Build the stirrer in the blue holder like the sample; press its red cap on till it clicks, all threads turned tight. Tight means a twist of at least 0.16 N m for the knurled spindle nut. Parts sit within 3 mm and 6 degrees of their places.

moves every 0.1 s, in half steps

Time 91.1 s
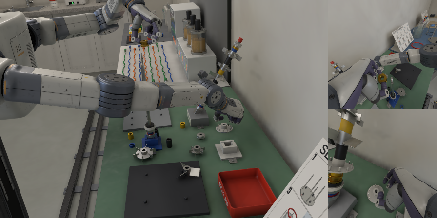C525 R547640511490589544597500523015t517526606i517568607m506544574r490540566l478539560e463577438 L481564503480589459410500544011t518472606i518435607m506455563r489457556l478459551e435559600

hold
hold
L495502488
L489504475499500497500
L486506466
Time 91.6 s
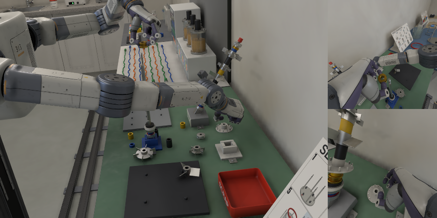C525 R547640511490589544597500523015t517526606i517568607m506544574r490540566l478539560e463577438 L480565500481589459410501544011t518472606i518435607m506455563r489457556l478459551e436559599

L487508469497500497500
L490510478
L495514490
L499514497
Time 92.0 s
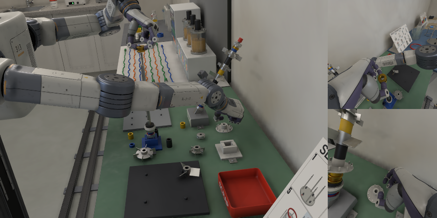C525 R547640511490589544597500523015t517526606i517568607m506544574r490540566l478539560e463577438 L478567496482589458410503544011t518472606i518435607m506455563r489457556l478459551e437560598

L500516500
L500518500
L500522500
L500530500
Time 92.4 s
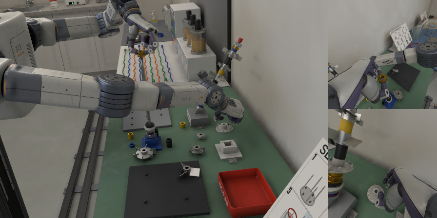C525 R547640511490589544597500523015t517526606i517568607m506544574r490540566l478539560e463577438 L479571496482589458410503544011t518472606i518435607m506455563r489457556l478459551e436562598

L500536500
L500536500
L500532500
L500526500
